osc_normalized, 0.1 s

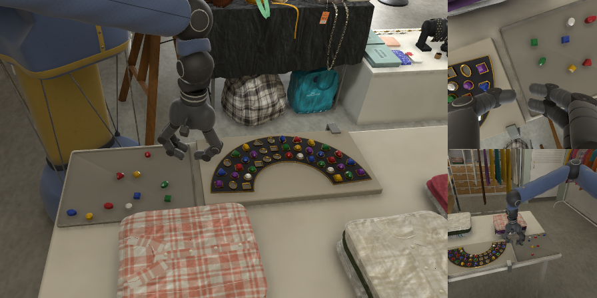R 771 -62 52, -6 -4 -100, -85 -52 7, 20, tips 0 -22 159, 15 20 160, -15 20 160. Base. Camera 1338 -530 725, -52 54 -66, 70 71 3

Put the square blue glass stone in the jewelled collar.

[-0.029, -0.139, -0.002, -0.011, 0.013, -0.017, 0.74, 0.000, 0.000, 0.000, 0.000, 0.000, 0.000, 0.000, 0.000, 0.000, 0.000, 0.000, 0.000]
